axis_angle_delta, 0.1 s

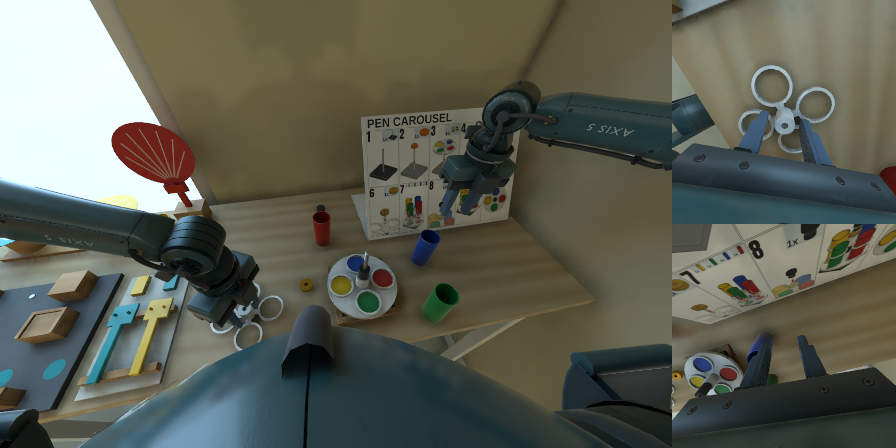R 444 -298 135, 1 0 -100, 1 -100 0, 38. L 303 159 30, 0 0 -100, 92 -40 1, 44. Base. Head -5 47. Camera 109 -7 471, 68 -6 -73, -9 -100 0

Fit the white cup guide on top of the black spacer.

right position: 0.0 0.0 0.0
left position: 0.0 0.0 -0.7; rotation: -0.20 -0.88 0.43 0.1
head: 0.1 0.0
